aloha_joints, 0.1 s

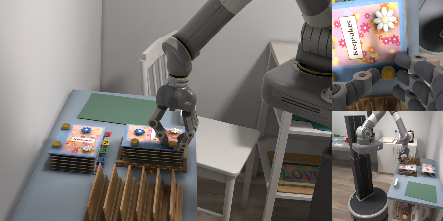R joints -94 46 -51 127 51 45 139, 332 318 96, 0 1 -100, -90 -43 0, 25, tips 0 -24 176, 30 20 177, 0 24 179, -30 20 177. Torso joints 830. Base. Camera -428 1441 866, 51 -73 -45, -79 -60 7
[-1.636, 0.797, -0.886, 2.214, 0.897, 0.786, 2.427, 0.17, 0.000, -0.024, 0.176, 0.030, 0.020, 0.177, 0.000, 0.024, 0.179, -0.030, 0.020, 0.177, 0.830, 0.000, 0.000, 0.000]

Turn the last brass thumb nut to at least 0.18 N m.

[-1.594, 0.743, -0.827, 2.217, 0.822, 0.725, 2.183, 0.17, 0.000, -0.024, 0.175, 0.030, 0.022, 0.178, 0.000, 0.024, 0.179, -0.030, 0.023, 0.178, 0.830, 0.000, 0.000, 0.000]
